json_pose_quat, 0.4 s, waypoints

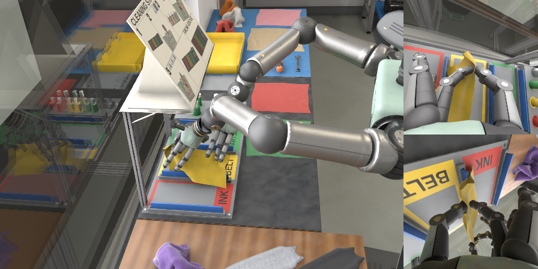R 619 92 96, 18 59 -79, -14 81 57, 0, tips 0 -13 145, 23 89 139, 0 4 147, -23 90 139. L 772 110 119, 70 -11 -70, 17 -93 32, 0, tips 0 16 146, 23 -87 141, 0 -2 147, -23 -78 145. Base. Camera 195 1290 1097, 30 -76 -58, -94 -33 -7
{"right": {"position": [0.619, 0.092, 0.096], "rotation": [0.107, -0.040, 0.945, 0.305], "gripper": 0.000, "thumb": [0.000, -0.013, 0.145], "index": [0.023, 0.089, 0.139], "middle": [0.000, 0.004, 0.147], "ring": [-0.023, 0.090, 0.139]}, "left": {"position": [0.772, 0.110, 0.119], "rotation": [0.117, 0.911, 0.143, 0.368], "gripper": 0.000, "thumb": [0.000, 0.016, 0.146], "index": [0.023, -0.087, 0.141], "middle": [0.000, -0.002, 0.147], "ring": [-0.023, -0.078, 0.145]}, "base": [0.000, 0.000, 0.000]}

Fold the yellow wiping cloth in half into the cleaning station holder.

{"right": {"position": [0.624, 0.066, 0.084], "rotation": [0.114, -0.044, 0.955, 0.272], "thumb": [0.000, -0.009, 0.144], "index": [0.023, 0.088, 0.140], "middle": [0.000, -0.002, 0.144], "ring": [-0.023, 0.094, 0.136]}, "left": {"position": [0.776, 0.080, 0.104], "rotation": [0.072, 0.926, 0.124, 0.349], "gripper": 0.001, "thumb": [0.000, 0.005, 0.142], "index": [0.023, -0.088, 0.140], "middle": [0.000, 0.012, 0.140], "ring": [-0.023, -0.077, 0.146]}}
